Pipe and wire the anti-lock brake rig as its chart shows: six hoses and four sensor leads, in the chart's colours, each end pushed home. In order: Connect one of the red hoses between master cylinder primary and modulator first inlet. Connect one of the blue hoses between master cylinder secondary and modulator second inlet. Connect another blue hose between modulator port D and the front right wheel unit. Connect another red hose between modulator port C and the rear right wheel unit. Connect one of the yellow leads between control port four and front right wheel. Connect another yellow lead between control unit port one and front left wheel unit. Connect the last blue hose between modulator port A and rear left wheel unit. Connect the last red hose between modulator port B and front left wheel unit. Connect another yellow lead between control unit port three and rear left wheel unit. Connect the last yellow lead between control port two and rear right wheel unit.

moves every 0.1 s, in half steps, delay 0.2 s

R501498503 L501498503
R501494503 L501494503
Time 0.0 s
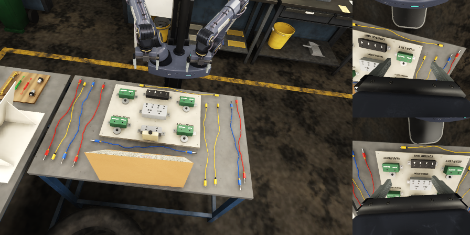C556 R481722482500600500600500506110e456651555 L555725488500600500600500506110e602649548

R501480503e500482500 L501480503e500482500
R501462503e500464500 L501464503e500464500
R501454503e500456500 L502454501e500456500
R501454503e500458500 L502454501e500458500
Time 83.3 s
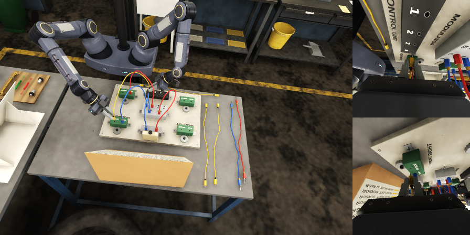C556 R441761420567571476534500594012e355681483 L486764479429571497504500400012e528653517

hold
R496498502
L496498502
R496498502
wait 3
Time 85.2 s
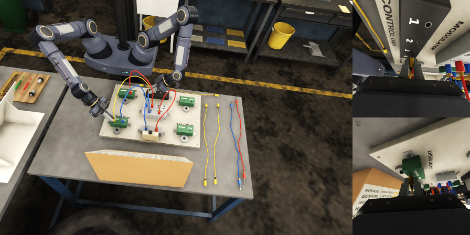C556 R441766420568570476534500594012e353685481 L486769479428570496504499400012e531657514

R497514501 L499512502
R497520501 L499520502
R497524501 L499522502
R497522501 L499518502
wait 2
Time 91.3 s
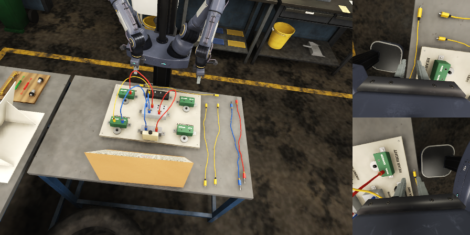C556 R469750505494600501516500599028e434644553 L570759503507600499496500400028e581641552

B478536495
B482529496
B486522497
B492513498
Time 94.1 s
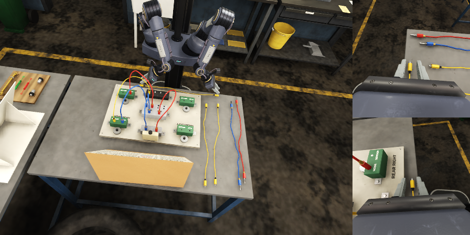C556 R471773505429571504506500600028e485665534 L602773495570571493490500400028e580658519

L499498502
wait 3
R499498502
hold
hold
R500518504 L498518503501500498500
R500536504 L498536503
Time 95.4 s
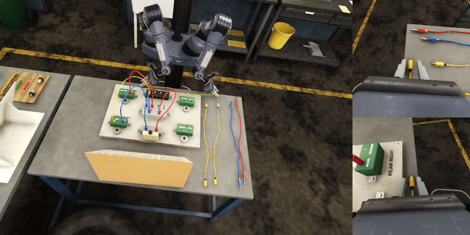C556 R471780505429571505507500600028e487669531 L602780495571571494490500400028e578663514

R499512502 L499510502
L499504502
R499502502
hold
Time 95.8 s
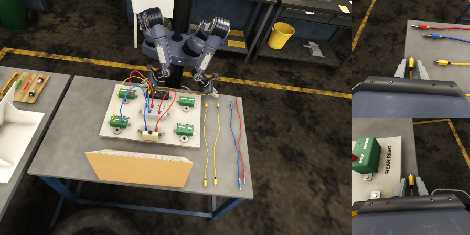C556 R471784505429571505507500600028e488673529 L601784495571571493490500400028e576667512

hold
R499502502500500500472 L499502502500500500472
hold
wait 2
L502502501
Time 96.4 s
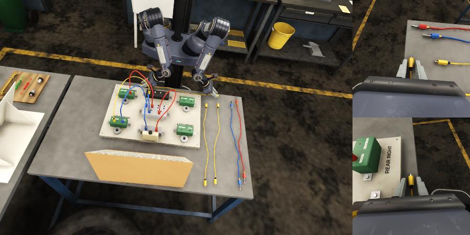C556 R471784505429570505507500600029e488673529 L601784495571570493490500400013e576667511

hold
hold
hold
R500480504 L498480503
R498458506499502497500 L494458506501500503500
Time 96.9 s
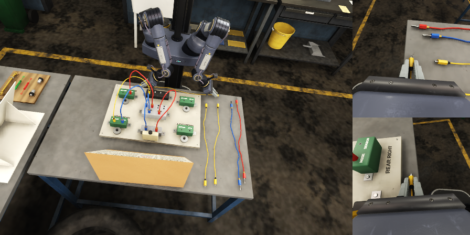C556 R471784505429570505507500600012e488673529 L601784495571570493490500400012e576667511

R497436512498502492500 L485434509500498507500
R495428518499500487500 L477424514501498513500
R495420523499500483500 L467414515503498518500
R496416526500502478500 L460408515502498523500
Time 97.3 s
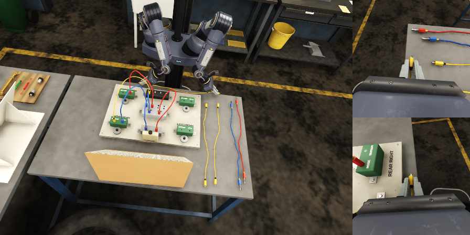C556 R471776506431572505507500600012e485666533 L600776496569572494491500400012e579660518

R494418527498502473500 L454408513502496527500
R496420528497502467500 L449408510503494533500
R500426526498504466500 L446416506502494534500
R503432521498504466500 L445424501502494534500
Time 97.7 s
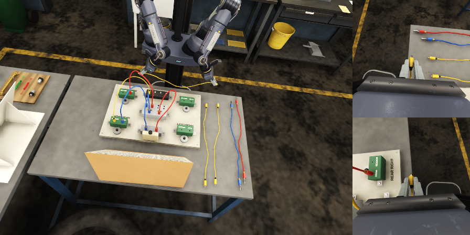C556 R470758511444583504508500600012e471650549 L591757499556583496493500400012e589645538

R506442516497504467500 L445432493502494537500
R511448512497504465500 L446438487502494537500
R515458507497504465500 L451452480501494536500
R518466502497504465500 L453462470501494536500
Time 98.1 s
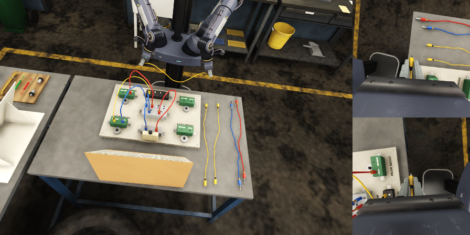C556 R471742515471596503511500599012e454641571 L578738498528596499498500400012e597640556

R523476493495506463500 L455472459500494538500
R526484486495506463500 L456480450498492537500
R526490474494506465500 L457484434498492537500
R527494465494508465500 L456488420499492535500
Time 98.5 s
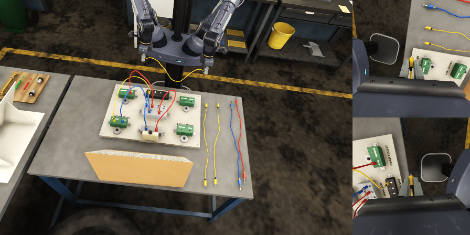C556 R475735515498600500514500599012e448640578 L568730490501600500502500400012e598640554

R529500459495508466500 L458492407497492534500
R525504457493508470500 L460494403496492533500
R525506454492508471500 L463496403494492532500
R526508452492508471500 L464500401495492530500
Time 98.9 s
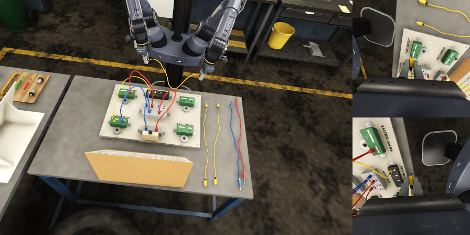C556 R481735506523597496520499598012e445642574 L558728472475597499508501400012e597646541

R527512451492508471500 L464506401496492528500
R528516452491508473500 L464510401494492527500
R530520450491508473500 L466514400494492527500
R531522451493506474500 L467520403496492526500
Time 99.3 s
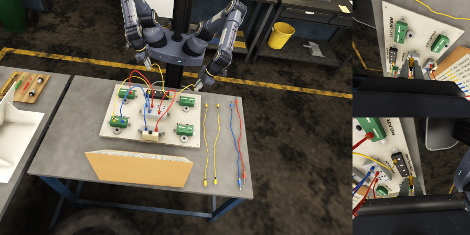C556 R486737497540591490525500597012e443646569 L551728452457590495513501401012e596654528

R536528452492506476500 L469532407495492523500
R541536455491508477500 L470542410495494523500
R545546460491508480500 L474556422495494518500
R549552467494506484500 L477568436495494516500
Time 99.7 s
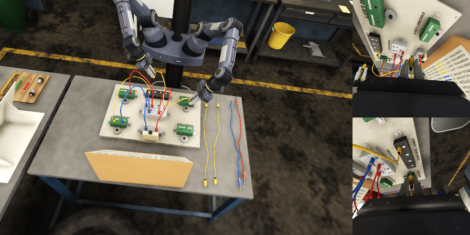C556 R494742485556581483530500595012e438653559 L544733430441580490518500402012e594670512

R552556478496504488500 L481576452495496511500
R550556489496502491500 L488578471498498506500
R540548497 L494568487
R531538503 L496554495499498502500
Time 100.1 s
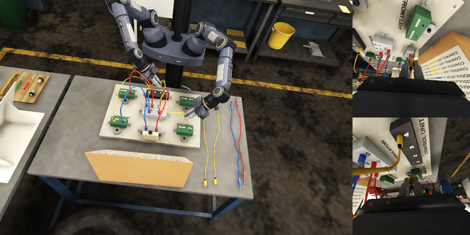C556 R505755477566572476534500594012e435667544 L539749414432572485521500402012e589694499

R523526505 L497536501
R514516504 L498524503
R507508504 L498512503
hold
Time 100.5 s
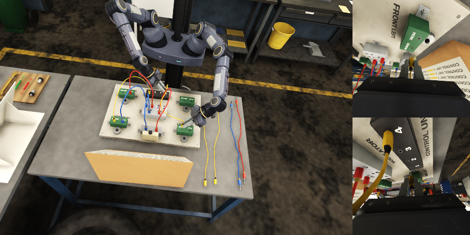C556 R511763477566571476534500594012e436671540 L538760413431571484522500402012e589699498

L501498503
hold
hold
R501508503498500499500 L500508504
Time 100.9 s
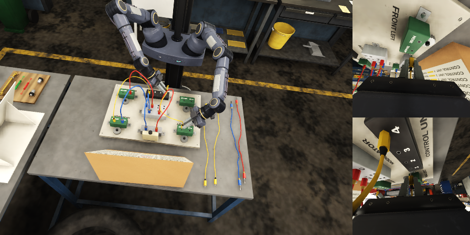C556 R512764477566571476534500594012e436672539 L538761413431571484522500403012e589700498

R502518504 L502514504
R502518504 L501516503
R501514503 L501512503
R499516502 L501514503
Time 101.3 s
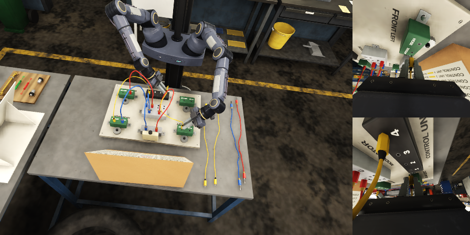C556 R513767477567570476534500594012e435675538 L538764413431571484522500402012e589702497

R499516502 L501516503
R499512502
L501510503
R499508502502500501500
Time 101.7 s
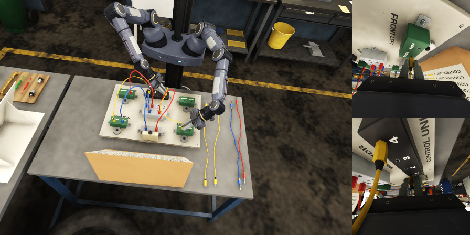C556 R513769477567570475534501594012e434677537 L538766413431570484522500403012e589704497

hold
hold
hold
R499514502 L501514503
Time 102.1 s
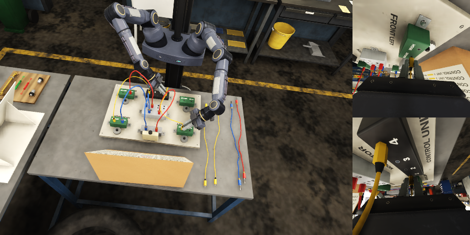C556 R513769477568569475534500594012e434677537 L538766413430570484522500403012e589704497

R499520502 L501522503
R499524502 L501524503
R499520502 L501526503
R499518502
hold
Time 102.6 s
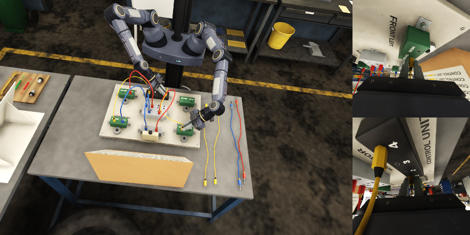C556 R513770477568569475534501594012e433679537 L538767413430570484522500403012e589705497

hold
R499510502 L501510503
R499502502502500504516 L501502503502500497516
R499500502 L501500503
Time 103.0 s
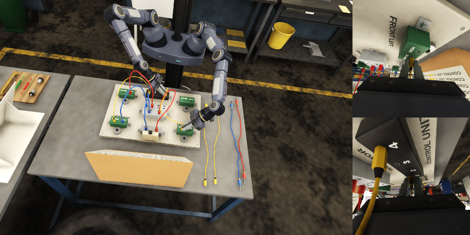C556 R513770477568569475534501594012e433679536 L538767413430569484522500403012e589705497

hold
hold
hold
hold
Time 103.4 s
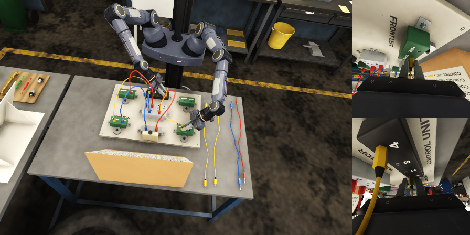C556 R512771477567570476534500594028e434678537 L539768413431570484522500403028e589705497

R498496506 L500494504
R490482508500502500500 L506486506
R479466510502502501500 L515474510500502496500
R472448518502504504500 L530462519502506489500
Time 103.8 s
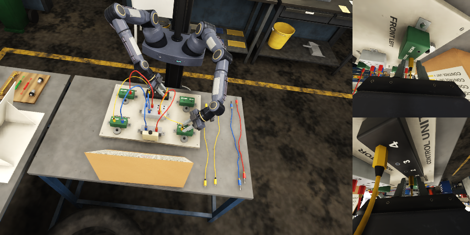C556 R512770478567570476534500594028e434677537 L539767413431571484522500402028e589704497

R473440523504506509500 L542456527504510483500
R483446527506510513500 L549460531502514478500
R492456523508512517500 L552468533504518472500
R500468522509514520500 L551476532505520470500
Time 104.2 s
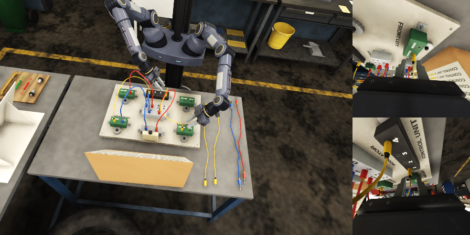C556 R506757482561575474539500592028e437663547 L548758418439579490515499401028e591694500

R506474520510516521500 L547482530502522471500
R511480519512518522500 L544484528500522469500
R514486519512518522500 L539488528500522469500
R516490520513518520500 L537490524499522468500
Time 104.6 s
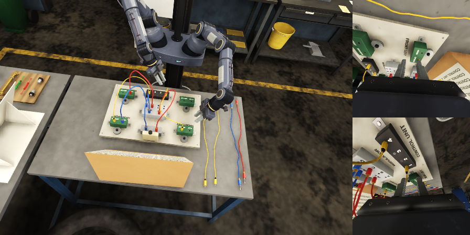C556 R508752486546585474550499587028e453650554 L558754424457590500500500400028e589688501

R518490521515518521500 L536492521498522470500
R519492519515518521500 L531492518497522472500
R520496517516520520500 L531494518496524473500
R518498516516520520500e576498503 L529496514494524472500
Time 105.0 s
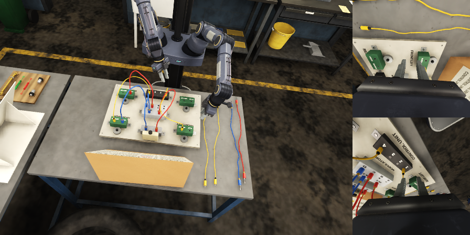C556 R511750490528594479562500579028e470644558 L566752428479598504483500401028e586683503

R517498518518520521500 L527494510491524473500
R519498519519520519500 L522494510491524473500
R515498517518520516500 L520496506492524476500
R512498515516518515500 L513498501491522480500
